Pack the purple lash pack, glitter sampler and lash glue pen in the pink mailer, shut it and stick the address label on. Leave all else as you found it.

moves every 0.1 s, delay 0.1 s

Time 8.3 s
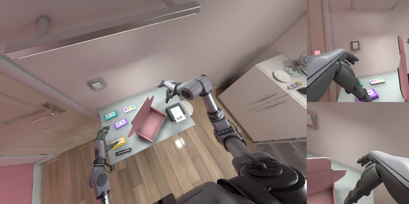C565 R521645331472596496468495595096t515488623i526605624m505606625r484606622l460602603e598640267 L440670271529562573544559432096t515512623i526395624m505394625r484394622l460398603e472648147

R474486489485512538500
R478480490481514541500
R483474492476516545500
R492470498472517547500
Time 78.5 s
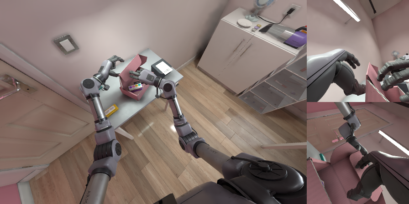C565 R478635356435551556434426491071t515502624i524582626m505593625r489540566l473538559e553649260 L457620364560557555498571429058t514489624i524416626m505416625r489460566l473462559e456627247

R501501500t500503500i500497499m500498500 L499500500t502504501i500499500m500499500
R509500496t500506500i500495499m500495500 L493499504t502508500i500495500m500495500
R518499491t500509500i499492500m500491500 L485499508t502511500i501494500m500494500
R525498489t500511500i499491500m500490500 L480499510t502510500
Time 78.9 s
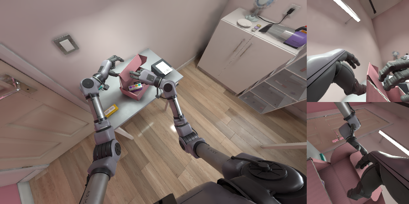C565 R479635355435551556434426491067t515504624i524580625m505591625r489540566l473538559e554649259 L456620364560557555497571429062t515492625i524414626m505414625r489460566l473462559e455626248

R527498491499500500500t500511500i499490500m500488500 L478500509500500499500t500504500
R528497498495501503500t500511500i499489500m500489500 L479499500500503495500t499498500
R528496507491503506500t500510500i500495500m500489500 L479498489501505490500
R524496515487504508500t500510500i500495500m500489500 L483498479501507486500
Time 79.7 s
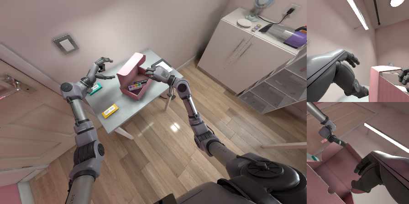C565 R499632359431554548445418514022t515527624i522563625m505566625r489540566l473538559e575649263 L443618357579539547506571430072t515497624i524410626m505410625r489460566l473462559e438624244

R512496526484505510500t500501500i500501500m500499500r500500501l500500501 L502501471501509483500
R511496527484505510500t501507499i500498500m500496499r500500499l500500499 L507502474502509483500
R510495527484506510500t500501500i500501500m500499500r500499500l500501500 L510503478502508485500
R508495526484506510500t500505499i500499499m500497499r500500499 L514505487501506489500
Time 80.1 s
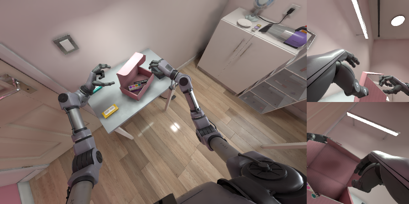C565 R503630370427555541459417537018t515530624i522562625m505565625r489540566l473537559e577645269 L444618345591518537515570430072t515497624i524410626m505410625r489460566l473462559e435630237

R507494527484505511500t499497501i500503501m500500501r500500501l500500501 L514506494500504493500
R505493529484505511500i500502501 L511504499
R503493529485505510500
R500492528485505510500 L500501500500500500500
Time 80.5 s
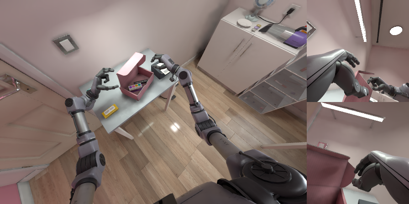C565 R506628379422552534473422556016t515532624i522563625m505563625r489540566l473538559e574641276 L449619341594508532518569430072t515497624i524410626m505410625r489460566l473462559e438633235

R498492529484505511500
R494494531485505511500
R490496531486504510500
R484500524491503506500
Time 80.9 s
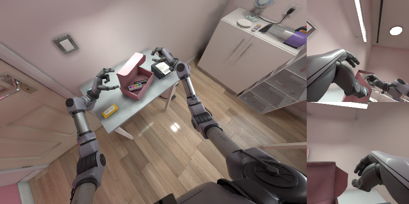C565 R505625393415545528490435576018t515531624i522563625m505563625r489540566l473538559e568635284 L450620341594507532518569430072t515497624i524410626m505410625r489460566l473462559e438633235

R482504516496502502500
R487505507
hold
hold
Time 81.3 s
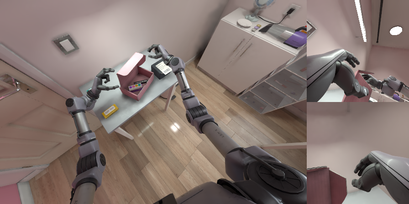C565 R499625400413543526496442581018t515531624i522563625m505563625r489540566l473538559e561630290 L450619341594507532518569430072t515497624i524410626m505410625r489460566l473462559e438633235

R501500500500500500500
hold
R500500500
hold
R496502502 L501500501
R492504504500501500500 L501501502500501500500
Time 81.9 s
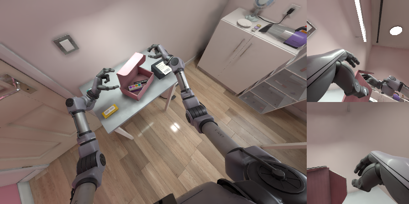C565 R499625400414543526496442581018t515531624i522563625m505563625r489540566l473538559e561630290 L450619341594507532518569430072t515497624i524410626m505410625r489460566l473462559e438633235

R488506506500502500500 L501502502500502500500
R486506507500502500500 L501502502
R485506507500502500500 L502503502500501501500
R486506505500502500500 L502502502501501501500
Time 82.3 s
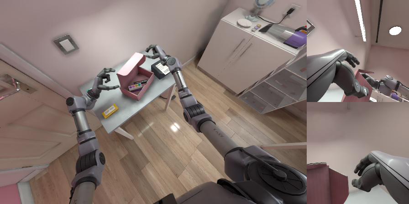C565 R495627403414543528498442581018t515531624i522563625m505563625r489540566l473538559e557628291 L450620342595507530517569429072t515497624i524410626m505410625r489460566l473462559e438632236

R488504502 L502501502
R490502498 L501501502500501500500
R494501494 L503501504
R496501489 L506501506500501500500
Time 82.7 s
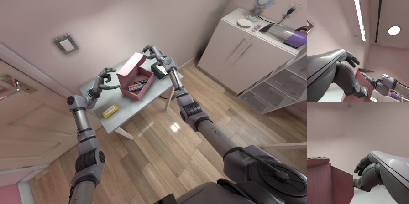C565 R490629404414543529499442581018t515531624i522563625m505563625r489540566l473538559e553626292 L451621343595508529516569430072t515497624i524410626m505410625r489460566l473462559e438630238

R496501483 L509501509
R495501480 L510501511
R494501479t501499500 L510502512
R494500481 L509502511
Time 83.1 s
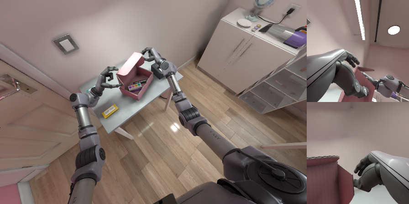C565 R488629398415543530499442581018t514531624i522563625m505563625r489540566l473538559e552632286 L454621346596508528515569429072t516497624i524410626m505410625r489460566l473462559e439628242

R495500484 L508502509t499499500
R497501488 L507502506500500501500
R501503493 L508503502502500504500t498499500
R504505496 L509504498504499507500
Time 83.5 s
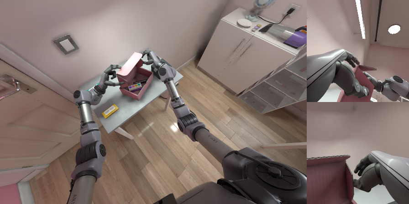C565 R486630391415543530499442581018t515531624i522563625m505563625r489540566l473538559e550636280 L458622350596508528515569429072t516497624i524410626m505410625r489460566l473462559e440624245

R508507497t501499501 L512506494507499512500
R509509496 L515508491508500515500
R510512495 L517508491509500517500
R509513495 L517509491509500517500m500503500
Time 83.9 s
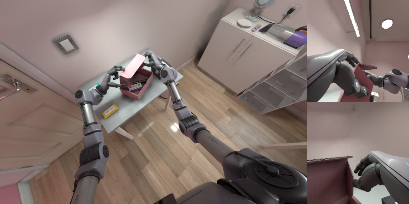C565 R489632389415543530499442581019t515530625i522563625m505563625r489540566l473538559e553638278 L462625348593521530504577436073t515497624i524410626m505408625r489460566l473462559e443627243

R508512496 L515510492509501516500t499498500m500501500
R506511497 L514511493509501515500t500493500i500503500m500504500r500500499l500500499
R504509498 L511509494507500513500t500492500i500504500r500500497l500500498
R503507498 L507507495505500509500m500506500l500500497
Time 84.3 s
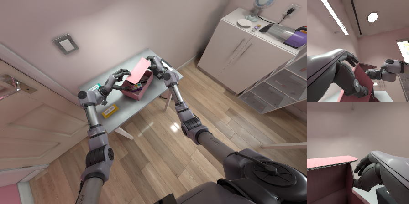C565 R492637387414543529499442581019t515530625i522563625m505563625r489540566l473538559e556640276 L468629344586537533485583446073t515496624i525409625m505406625r489460566l473462559e448631241

R502504498t501500499 L504504497503501505500m500505500r500500497
Lt499496500r500500497l500500498
R500500500t501500499 Lt499498500m500504500r500500497l500500498
Lt499499500i500502500m500503500
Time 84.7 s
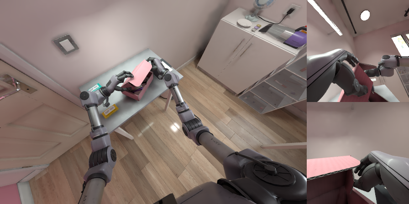C565 R493639387414543529499442581018t515530624i522563625m505563625r489540566l473538559e557641276 L470631343583543535477584451069t516493624i524410625m505407625r489460562l473462556e449633240

R502500500t501498500i500502500m500502500 Lt499500500i500501500m500502500r500499499
R510498503t500494501i501506500m500506500 L500501497499502503500t500499500m500501500r500500501l500500501
R520496505t500489501i501509500m500509500 L500501494497503507500t500499500i500500501m500499500
R528493503500500499500t500485500i501510500m500511500 L500502492496505511500t500501500i500500501
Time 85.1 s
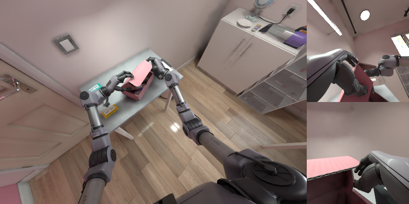C565 R494639387414543529499442581022t515528624i522565625m505565625r489540566l473538559e559641276 L470631343583544534476583450071t516493624i525409625m505406625r489459561l473462555e449632241

R530490498500499497500t501487499 L501503490495507514500i500501500
R525484496501496492500t501490499m500504500 L502504492495509516500t500502500i500501500m500500501
R517479498501493486500t499500500 L504506494494510515500t500502500i500500499m500499500
R508476499501492484500t499504501 L506509496494511514500
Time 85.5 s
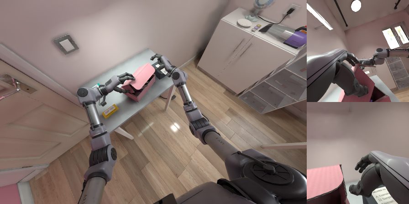C565 R505635387416547528494441581048t516513624i523575626m505576625r489540566l473538559e568641277 L470633339576561524457574448075t516494624i525406625m505403625r489460562l473462556e450631243

R502476497501492483500t499505501 L508512495495510514500i500501500
R499478494502491483500 L509513495496508511500m500501500
R497479491501491483500 L507510495497506508500
R494480489501491483500t500501500 L498498500i500501501m500502501
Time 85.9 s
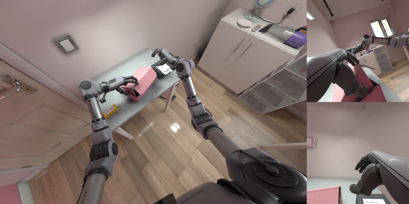C565 R508626386427566520471444578044t515517625i523575626m505576625r489540566l473538559e569636284 L472638336565575510438561451077t516496624i525406625m505402625r489460562l473462556e453626248

R491481487501490483500 L488484506499501502500m500503501
R488483485501490483500 L480474509
R485484483501490483500 L477471510i500501500m500502500
R482487481502490484500 L473472511500499500500i500502500
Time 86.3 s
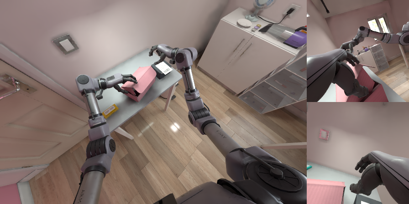C565 R505619380443581512448453571043t515518625i523575626m505576625r489540566l473538559e563631289 L469633338563578507434557452076t516496624i525405626m505404626r489460562l473462556e449621251

R479490479501489484500 L470476512500497499500i500502500
R475492476501489483500 L468488516500492496500m500501500
R472493476501489484500 L469503520499486493500t500503500r500500501l500500501
R471495474501490484500 L475514521499482492500t499503500m500502500r500500503l500500502
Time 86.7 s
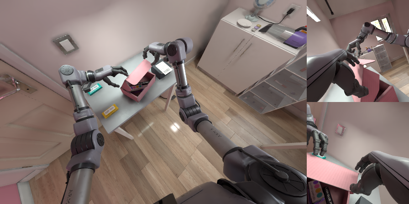C565 R497615371462592507429466561043t515518625i523575625m505576625r489540566l473538559e549626291 L457624344564576510438559448075t516496624i525407626m505405626r489460562l473462556e440611255

R470496473501490484500 L482518523499481492500r500500503l500500503
R467497471501490484500 L486522524499481492500r500500503
R467499471501491486500 L488522524499481492500
R471501476501494491500 L490524523498481492500
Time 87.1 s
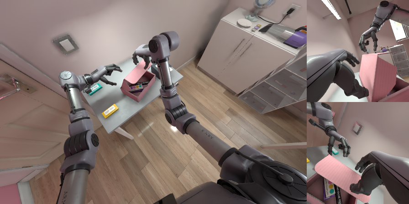C565 R485613360483598505415483549043t515518625i523575625m505576625r489540566l473538559e530620287 L448630353568569525460564434077t515499624i525407626m505406626r489460565l473462559e437610254

R479503483 L492524522498481493500
R489503491 L495524522498481493500
L497524522499481493500
R500500500 L500523519499481493500
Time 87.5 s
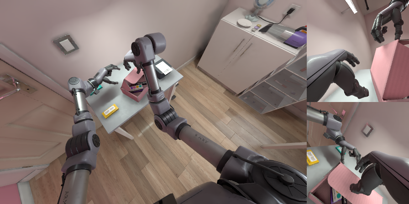C565 R477614353491599505411490545043t515518625i523575625m505576625r489540566l473538559e519618281 L444638362567563539483564426077t515499624i525407626m505406626r489460566l473462559e438611254

L503521516498482494500
L510515508499487496500
L515509501499492497500
R500500500500500499500 L511504498
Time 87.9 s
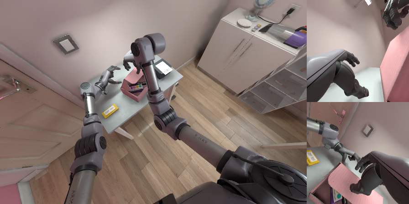C565 R476614352491599505411490545043t515518625i523575625m505576625r489540566l473538559e519618281 L444647370561558553507563423077t515499624i525407626m505407626r489460566l473462559e444617252

L505501499
hold
L500500500
hold
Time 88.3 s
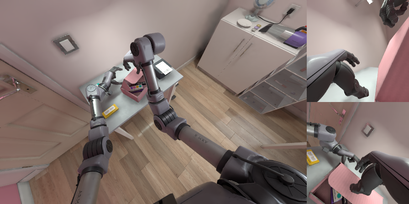C565 R476614352492600505411490545043t515518625i523575626m505576625r489540566l473538559e519618281 L448648369560558556512562423077t515499624i525407626m505407626r489460566l473462559e447622250

R501500501 B500502499
L501500501500499500500 B500504498
R501500502500499500500 B500506497
R502501502 L502500501500499500500 B499508496
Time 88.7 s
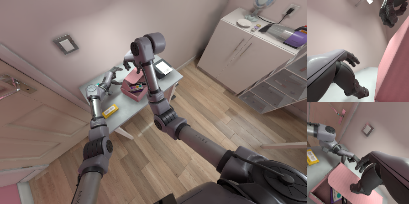C565 R477614353492600505411490545043t515518625i523575625m505576625r489540566l473538559e519618281 L448648370560558556512562423077t515499624i525407626m505407626r489460566l473462559e448622250

R503500504500499500500 L502500502 B499510495
R503500504500499501500 L503500502500499500500 B499513493
R503500504500498501500 L502500503500498500500 B499514492
R504500504500498500500 L503500503500498500500 B499515492
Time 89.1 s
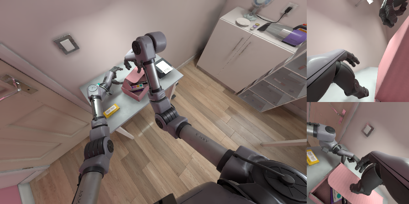C565 R478614354492600505410490543043t515518625i523575626m505576625r489540566l473538559e520617283 L449648370559558556513562423077t515499624i525407626m505407626r489460566l473462559e448622250

R505500505500498499500 L504500503500498500500 B499515492
R504500506500498500500 L504500503 B499516491
R503500505 L502500503500498500500 B498516491
R504500505500499500500 L503500503500498500500 B498516492
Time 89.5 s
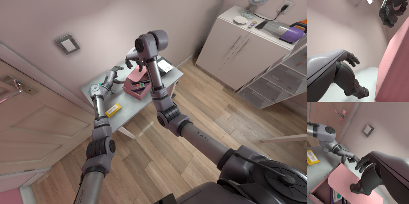C565 R479614356491600504409490540043t515518625i523575625m505576625r489540566l473538559e523617285 L450648372557557558515562423077t515499624i525407626m505407626r489460566l473462559e450623250

R504500504500498500500 L503500502 B499515493
R504500504 L503500503500499500500 B499513493
R503499505500499500500 L502499504500498500500 B499512493
R503500503500499500500 L503500502 B499510494
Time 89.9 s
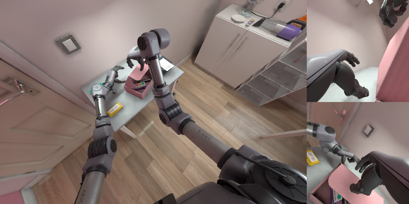C565 R481614358491599504408490538043t515518625i523575625m505576625r489540566l473538559e525616287 L451648373556557559517562424077t515499624i525407626m505407626r489460566l473462559e452622250

R502501502 L502501501 B500507496
B500505498
hold
hold
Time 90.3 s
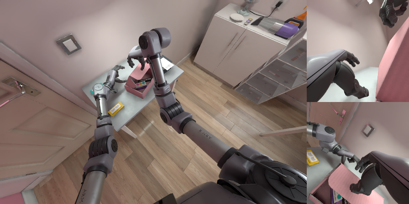C565 R482614359491599504408490538043t515518625i523575625m505576625r489540566l473538559e526616288 L452648374555558560518562424077t515499624i525407626m505407626r489460566l473462559e453622251

R501500500
hold
hold
hold
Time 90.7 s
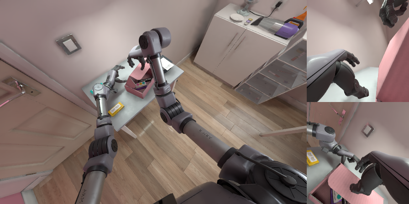C565 R482614359491599504408490538043t515518625i523575625m505576625r489540566l473538559e526616288 L452648374555557560518562424077t515499624i525407626m505407626r489460566l473462559e452622251

hold
L501500500
R499501500498501497500 L503500500500501500500
R498502500496503493500 L506500500500503500500
R497502501495505488500 L508499500500504500500
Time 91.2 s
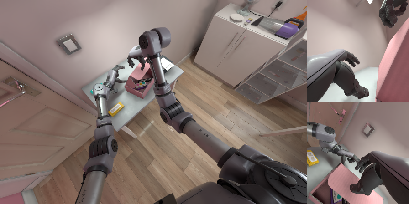C565 R482614359491600504408490538043t515518625i523575625m505576625r489540566l473538559e526615289 L452648374555558560518562424077t515499624i525407626m505407626r489460566l473462559e453622251

R496502501494506486500 L508499500500504500500
R497504500494506486500 L508500500500504500500
R499506499495505489500 L508500500501504500500
R501510498499503496500 L508500500501504500500
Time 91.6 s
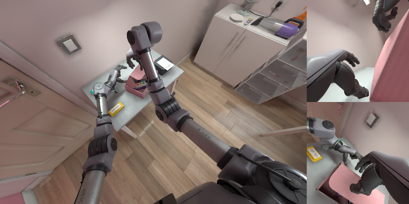C565 R481615359507600496411509544043t515518625i523575625m505576625r489540566l473538559e520608289 L456648373559557557514562423077t515499624i525407626m505407626r489460566l473462559e452620252

R505514497502501503500 L507500500500503500500
R511518494505500509500 L504500499
R516519492507500513500 L502500499500501500500
R518520491508500516500 L501501499
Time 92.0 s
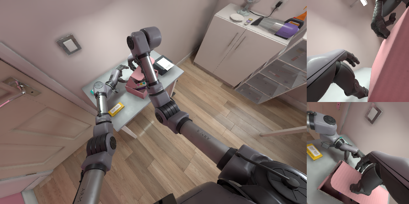C565 R482620358510599495413511547044t515517625i523576625m505576625r489540566l473538559e521613286 L459648373561557555510563423077t515499624i525407626m505407626r489460566l473462559e452619253

R518521490508500516500
R516520491508500516500m500498500
R512519493509499517500
R508516495509499518500t501502499m500497499
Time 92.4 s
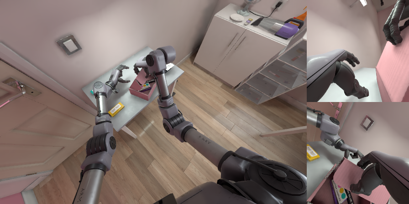C565 R489627355486599508413483547046t514517625i523577626m505578626r489540566l473538559e532630278 L459648373561557554510563423077t515499624i525407626m505407626r489460566l473462559e452618253

R506513496509500518500m500497499
R504511497509500518500
R503511498509500518500i500498500m500499500
R501512499509500518500t500507500i500496500m500498500r500500499l500500499
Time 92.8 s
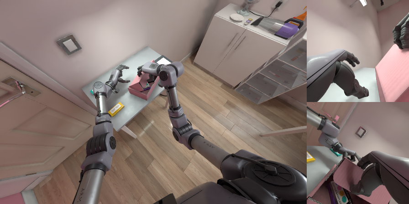C565 R491632354463590521420457543045t515516624i523576626m505576625r489540566l473538559e545642270 L459648373561557554510563423077t515499624i525407626m505407626r489460566l473462559e452618253

R499512500508500517500t500507500m500497500r500500497l500500498
R498510500507500514500i500496499m500496499l500500497
R499508501505500510500t500506499i500496499m500496499r500500497
R499505500i500496499r500500497l500500498
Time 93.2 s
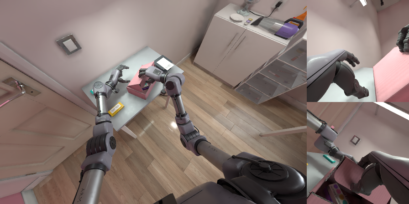C565 R490636354444577531432436536039t515520624i523574626m505574625r489541564l473538557e556648262 L459648373561557554510563423077t515499624i525407626m505407626r489460566l473462559e452618253

R499503500t500504500i500498500m500498500l500500498
Rt500502500m500499500r500501498l500501498
Rt500501500i500499500r500500499l500501499 L500500500
Rr500500501l500500501
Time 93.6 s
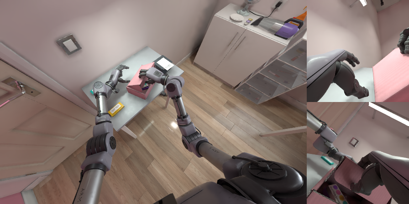C565 R490637354441574533435432535038t515520624i523572625m505573625r489541561l473538555e557649261 L459648373561557554510563423077t515499624i525407626m505407626r489460566l473462559e452618253

Rt500501500
Ri500499500m500500501r500500502l500500502
Rt500501500i500499500 L501500500
Rr500499502l500500502
